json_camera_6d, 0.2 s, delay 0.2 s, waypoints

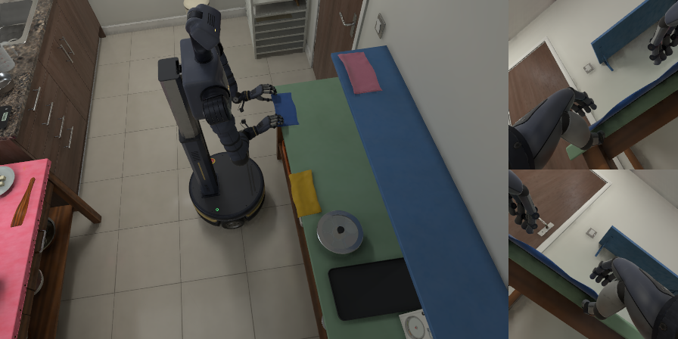R 142 -273 1987, 90 -4 44, 33 -61 -72, 45, tips 15 18 124, 21 78 125, 4 79 125, -13 78 122, -28 80 109. L 112 -441 2087, 93 17 31, -36 44 82, 47, tips 15 -18 124, 21 -78 125, 4 -80 125, -13 -78 122, -28 -80 110. Base. Camera 2378, -6 -50 -86
{"right": {"position": [0.142, -0.273, 1.987], "rotation": [-0.292, -0.792, 0.536, 0.325, -0.609, -0.723], "gripper": 0.045, "thumb": [0.015, 0.018, 0.124], "index": [0.021, 0.078, 0.125], "middle": [0.004, 0.079, 0.125], "ring": [-0.013, 0.078, 0.122], "little": [-0.028, 0.080, 0.109]}, "left": {"position": [0.112, -0.441, 2.087], "rotation": [0.000, 0.882, -0.472, -0.356, 0.441, 0.824], "gripper": 0.047, "thumb": [0.015, -0.018, 0.124], "index": [0.021, -0.078, 0.125], "middle": [0.004, -0.080, 0.125], "ring": [-0.013, -0.078, 0.122], "little": [-0.028, -0.080, 0.110]}, "base": [0.000, 0.000, 0.000]}

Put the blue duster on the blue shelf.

{"right": {"position": [0.144, -0.273, 1.987], "rotation": [-0.292, -0.794, 0.534, 0.335, -0.607, -0.720], "gripper": 0.039, "thumb": [0.015, 0.021, 0.124], "index": [0.021, 0.074, 0.125], "middle": [0.004, 0.075, 0.125], "ring": [-0.013, 0.074, 0.122], "little": [-0.028, 0.076, 0.109]}, "left": {"position": [0.116, -0.442, 2.087], "rotation": [0.000, 0.881, -0.473, -0.357, 0.442, 0.823], "gripper": 0.040, "thumb": [0.015, -0.023, 0.124], "index": [0.021, -0.074, 0.125], "middle": [0.004, -0.075, 0.125], "ring": [-0.013, -0.074, 0.122], "little": [-0.028, -0.076, 0.110]}, "base": [0.000, 0.000, 0.000]}
